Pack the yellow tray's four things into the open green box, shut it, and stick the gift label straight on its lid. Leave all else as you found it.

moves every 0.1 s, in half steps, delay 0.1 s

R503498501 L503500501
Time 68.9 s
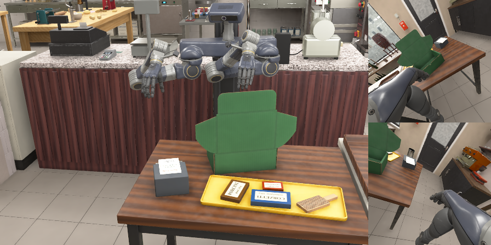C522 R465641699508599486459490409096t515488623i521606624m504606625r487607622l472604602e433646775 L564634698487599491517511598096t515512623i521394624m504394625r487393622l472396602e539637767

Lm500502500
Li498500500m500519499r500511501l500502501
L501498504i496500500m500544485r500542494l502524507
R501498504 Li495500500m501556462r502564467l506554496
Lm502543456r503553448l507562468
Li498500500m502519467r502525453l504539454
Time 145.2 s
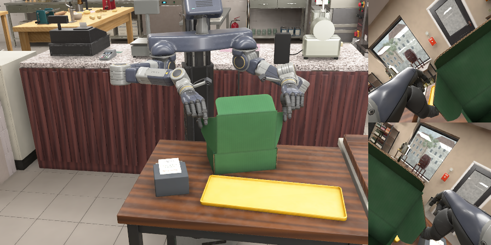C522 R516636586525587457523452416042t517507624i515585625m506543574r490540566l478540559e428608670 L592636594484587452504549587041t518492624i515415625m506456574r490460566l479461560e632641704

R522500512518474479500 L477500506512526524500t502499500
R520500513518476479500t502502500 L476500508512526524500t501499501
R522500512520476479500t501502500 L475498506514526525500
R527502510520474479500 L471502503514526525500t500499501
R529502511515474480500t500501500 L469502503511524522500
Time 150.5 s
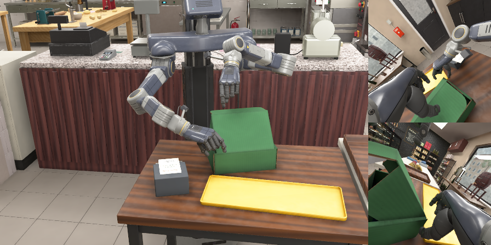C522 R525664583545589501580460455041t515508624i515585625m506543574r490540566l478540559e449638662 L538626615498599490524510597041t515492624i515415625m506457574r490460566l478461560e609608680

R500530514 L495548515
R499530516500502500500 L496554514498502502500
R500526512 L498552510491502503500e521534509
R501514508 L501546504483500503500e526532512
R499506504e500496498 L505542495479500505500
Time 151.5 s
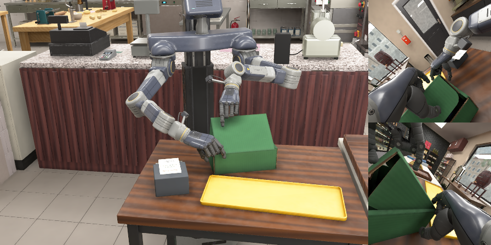C522 R525672586545589500580460454041t515508624i515586625m506543574r490540566l478540559e447642664 L537650613492595470523531592044t516495624i515415625m506457573r490460566l478461560e618628686

R499490492 L503532519485500504500t498494500
R494478485 L505524521504500499500t498494500e507508507
R482458485 L503522517521500495500t498493500e497482493
R471444491498504502500 L504524513528500492500e488476486
R474454498493516505500 L500532512526500492500t498494500m500500499e488490488
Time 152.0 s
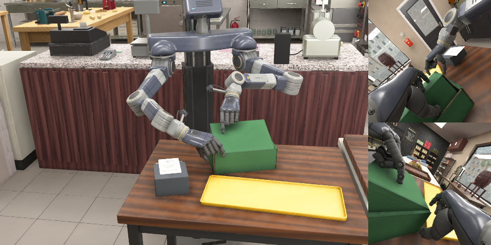C522 R523667583545589501580460455041t515508624i515585625m506543574r490540566l478540559e448639663 L537657617491595469523533592043t516493624i515413625m506456576r490460566l478461560e620631688

R486472502491528509500 L500538510517500495500i500503501e487502492
R491480505491534507500 L501536508509500497500t499498500i500504501
R491482509491534503500 L501532506t499500500
R486488510492534499500 L504528503i500506500
R480492513492536497500 L506514501502502500500i501508500
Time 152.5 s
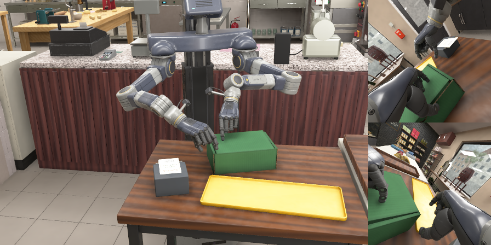C522 R518659583538591484569460439041t515508624i515585625m506543574r490540566l478540559e435635667 L537665620495598480524521595041t514489624i514410625m506456575r490460566l478461560e618631687

R473496518493534493500 L519486507498508502500t500500501i501508500
R470500524492532489500e452482533 L532464515491516503500i500509500
R467506529490530486500e455508541 L532454515489518502500t500501500i500502500
R462510532486528484500 L526462514491516503500t501502500i500497500
R457512530483528481500 L513478508
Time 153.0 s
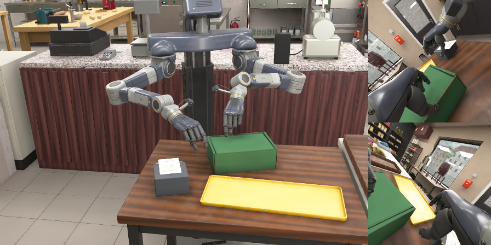C522 R511659587537586465544451425041t515508624i515585625m506543574r490540566l478540559e422632677 L543660621491597476533526591037t514490625i515419625m506456575r490460566l478461560e626631693

R451514527480526483500
R445518526478524486500
R443520525473520490500
R440522521471518491500
R437524516469516493500
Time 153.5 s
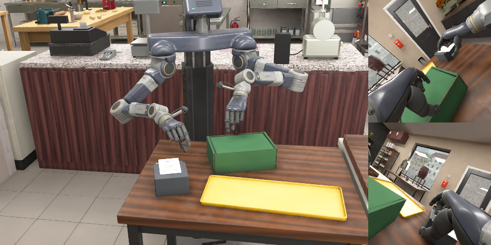C522 R497663593539571441518431430041t515508624i515585625m506543574r490540566l478540559e423665700 L544658622489596475536527589040t515491625i515415625m506456575r490460566l478461560e628631695

R434526506469512493500
R434528495470508495500
R449522490479506495500
R467514489487504494500
R485506492492500497500
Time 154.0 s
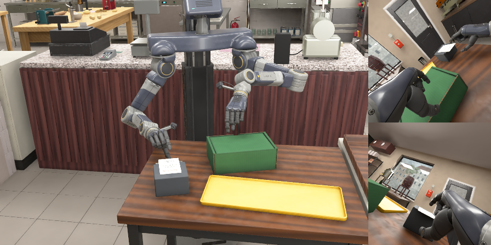C522 R480669593535549420506414450041t515508624i515585625m506543574r490540566l478540559e431679717 L544658622489596475536527589040t515491625i515415625m506456575r490460566l478461560e628631695

hold
R502498502500500500500
hold
hold
hold
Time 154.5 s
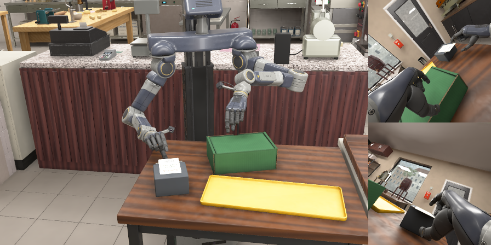C522 R478669592536547419506413452041t515508624i515585625m506543574r490540566l478540559e431679717 L544658622489596475536527589040t515491625i515415625m506456575r490460566l478461560e628631695

R503498494t500505500i500495500 L502498500
R504498486 L504498499
R505498483i500495500 L509498497500502502500
R505498481t500504500i500495500 L511498494499502504500
R507498481t500504500i500495500 L514496490
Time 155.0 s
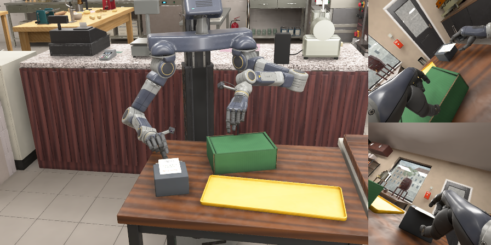C522 R479669588536547419506413452034t515513624i515580625m506543574r490540566l478540559e431678714 L545658621488596475536528589040t515491625i515415625m506456575r490460566l478461560e628631695

R507500481i500495500 L516496488497502504500e509500509
R505498483t500504500i500495500 L520496487497502506500e512504514
R504498486t500504500i500495500 L523496483499502508500e512504514
R501498492t500504500i500495500 L523494483499502508500
Rt500504500i500495500 L525494482499502508500
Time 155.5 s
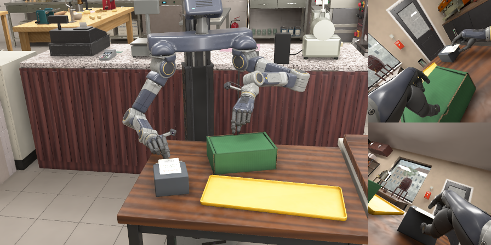C522 R481669583536547419506413452024t515518624i515573625m506543574r490540566l478540559e433678709 L550657617483595474536531588040t515491625i515415625m506456575r490460566l478461560e631632698

Rt500504500i500495500 L523494483499502508500
Rt500504500i500495500 L523494483497502506500
Rt500504500i500495500 L523494481497502506500
Rt500504500i500495500 L525496482499502508500
Rt500504500i500495500 L523494481499502508500
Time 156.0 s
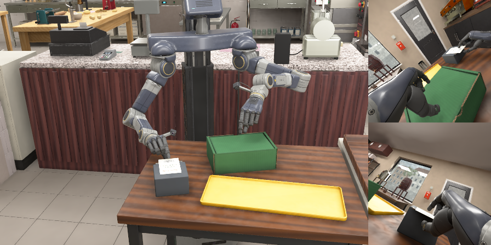C522 R480669583536547419506413452015t515524624i515565626m506543574r490540566l478540559e433678709 L557655611476593473536535587040t515491625i515415625m506456575r490460566l478461560e633634702

Rt499504500i500495500 L523494481497502506500
Rt499504500i500495500 L523496483497502506500
Rt500504500i501494500 L525496484499502508500
Rt500504500i501494500 L523494481499502508500
Rt500504500i501494500 L523494481499502506500
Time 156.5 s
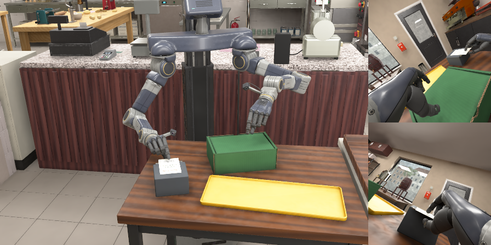C522 R480669583536547419506413452005t515530624i516557626m506543574r490540566l478540559e433678709 L563654605469591472535538585040t515491625i515415625m506456575r490460566l478461560e634636703

Rt500505500i500494500 L523496483497502506500e498504500
Rt500505500i500495499 L523496483497502508500
Rt500505500 L523496483499502508500
Rt500505500i500499500 L523494481499502506500
Rt500505500 L523494481499502506500
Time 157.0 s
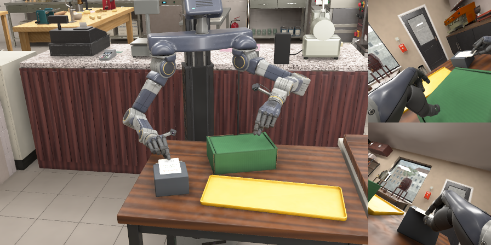C522 R480669583536547419506413452000t515536625i516552626m506543574r490540566l478540559e433678709 L569653600463588471535542584040t515491625i515415625m506456575r490460566l478461560e633639703

R500498502t500503499i500496499 L523494483499502508500
R500488502t501506497i502490496m500500498r500500498l501500499 L523496483497502508500
R500472502t501509496i503486494m500500497r500500497l501500497 L523496483497502506500
R500450502t501510496i502489495 L521496485499502506500
R501430504t501511497m500500497r500500497 L516494486499502506500
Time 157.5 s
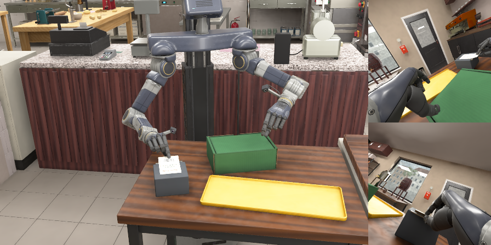C522 R480664583535547419506413452000t515538624i518548624m506543572r490540563l479540557e432676708 L575652595457585471534545583040t515491625i515415625m506456575r490460566l478461560e630642702

R501416506i500492497m500500497r500500497l500500498 L514494490
R503414505t502510497i501492497m500500497l500500498 L511496494498500502500
R521420509m500500497r500500497l500501498 L507498495
R545432519m500500497l501501498 L504500499500500502500
R570458529m500500497r500501497l500501498
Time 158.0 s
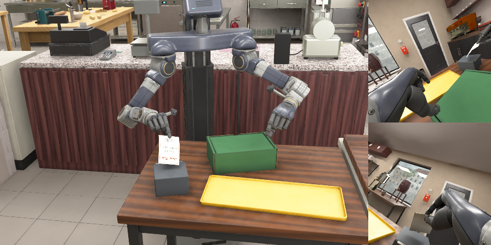C522 R485643585536547419506413451000t514539624i517549625m506544567r490540559l479540554e430672702 L577652592455584471533547582040t515491625i515415625m506456575r490460566l478461560e629642700

R587482536e574544492 L502498502
R595494540m500500497l500500498e582546497
R595498540r500501498l500501498e581540499
R595498540e579530501
R595496540t503510497m500501499r499501499e573522500
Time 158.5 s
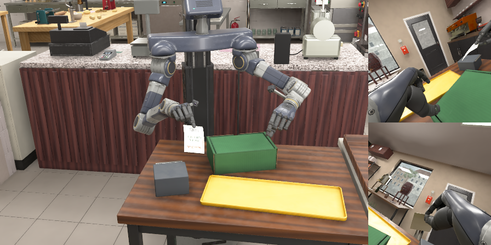C522 R510641595536547419506413451000t514539624i517549625m506544563r490541556l478542551e451683701 L578651592454584471533547582040t515491625i515415625m506456575r490460566l478461560e629642700

R595496542e565516496
R595498540r499502500e558510493
R595496540e553502488
R593496539498502500500e549498484
R591496539e546494479
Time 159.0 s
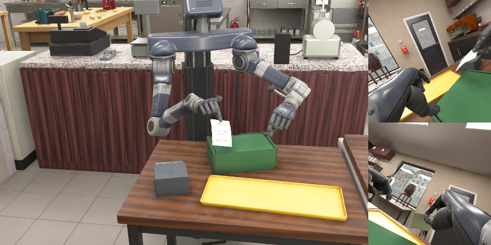C522 R534640604535547419506413451000t515539624i517549625m506545563r490543556l478542551e464685700 L578651592454584471533547582040t515491625i515415625m506456575r490460566l478461560e629642700

R585496536
R564496529
R540498519
R517498509
R504498503
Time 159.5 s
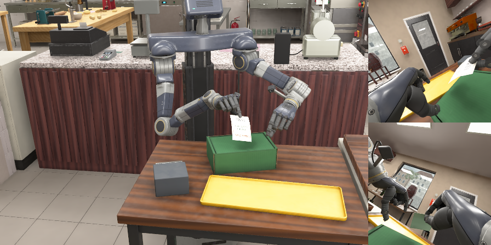C522 R552640611535547419505412452000t515539624i517549625m506545563r490543556l478542551e474684695 L578651592454584470533547582040t515491625i515415625m506456575r490460566l478461560e629642700

hold
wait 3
R498500502
R496500501 L495496503
Rt504510497
hold
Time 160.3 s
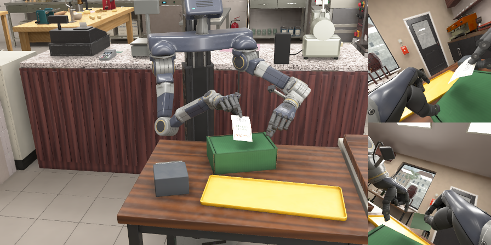C522 R552640611535547419505412452000t515539624i517549625m506545563r490543556l478542551e474684695 L578651592454584471533547582040t515491625i515415625m506456575r490460566l478461560e629642700

hold
R498504502501502494500 L492498501
R497508504502504486500 L484498499
R497516504503506478500 L472500500e495492491
R497520504504508472500 L462500498
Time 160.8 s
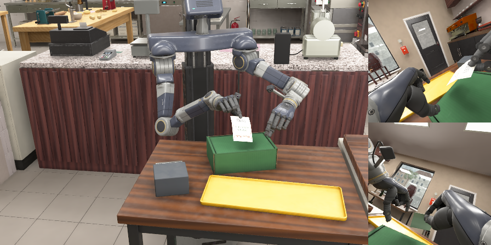C522 R551641611536546419500413451000t515539624i517549625m506545563r490543556l478542551e474684697 L576651592454584471533547582040t515491625i515415625m506456575r490460566l478461560e629642700

R497528508504506474500 L452500498
R496536510501506480500 L446502497
R498540514 L448502498
R497538518501502496500 L450504498
R497536520 L454506499e486494484
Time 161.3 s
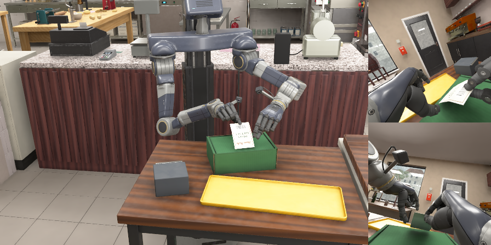C522 R551649613540541418481416450000t515539624i517549625m506545563r490543556l478542551e475687704 L564652591454584471533547582040t515491625i515415625m506456575r490460566l478461560e626641696

R497534520 L458508499e488494486
R497534516 L464510500e488498488
R496530512 L465514501
R497518508 L471522501
L479528503
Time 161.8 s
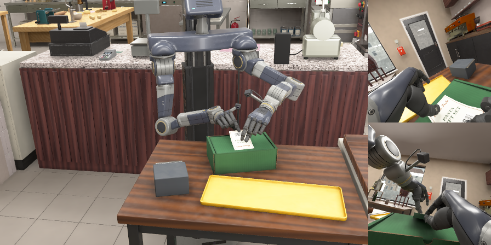C522 R551659617540541418481416449000t515539624i517549625m506545563r490543556l478542551e473690712 L552656590454584471533547582040t515491625i515415625m506456575r490460566l478461560e622641693

L489526502
L496520501
L498520500
Rt505510496
Lt498504499
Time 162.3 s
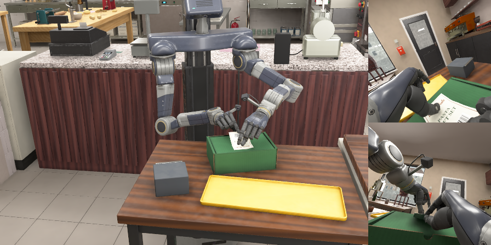C522 R551659617539541418481416449000t515539624i517549625m506545563r490543556l478542551e473690712 L551659591454584470532547582038t517489625i515415625m506456575r490460566l478461560e621643693

Lt497505499
Rt503508497i501494498
Rt501503499i500498499 Lt496506500
Rt500499500i500501500 Lt496506501
Rt500498500i500502500 Lt496507501
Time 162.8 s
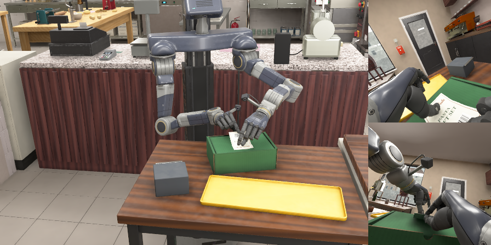C522 R551659617540541418481416449000t515538624i517550625m506545563r490543556l478542551e473690712 L551659590454584471533546583038t517489623i515415625m506456575r490460566l478461560e621642693

Rt500497500i499503500 Lt496507501
Rt500496500i499505500
Rt501491500i499511500m500500502r500498503l500498504 Lt495508500
Rt501491500m500499507r500499503l500499503
Rt502492500i499508501m500499505r500498506l501498506
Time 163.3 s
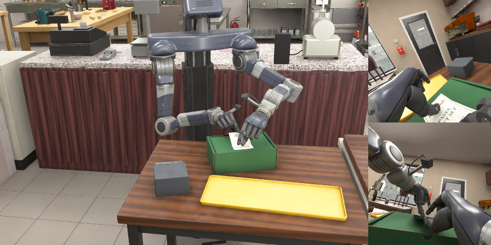C522 R551659617540541418481416449001t514533624i516555625m506545563r490543557l478541551e473690712 L551659590454584471533546583039t516490625i515415625m506456575r490460566l478461560e621642693

Rt502495500m500498505r500499503l501500503 Lt495509499
Rm500499504r500500502l500500503
R499498506t503498501m500499504r500500502l500500502 Lt495509499
R498498512t503499501
R499498518t503501501m500501502r500500502
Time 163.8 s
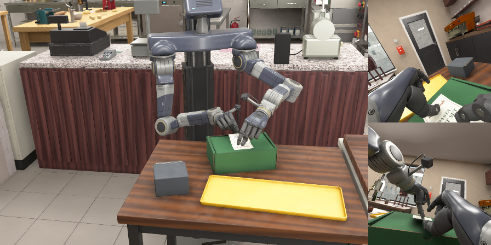C522 R550659617539541418481416449012t514525624i515563626m506542572r490541562l478540557e473690712 L551659590454584471533546583040t516491624i515415625m506456575r490460566l478461560e621642693

R498498524r500500502l501500501 Lt494509500
R499496530t503502500
R497494534t501503499m500501501
R494494538t499504499r500499501l500499501
R493494545 Lt494510499
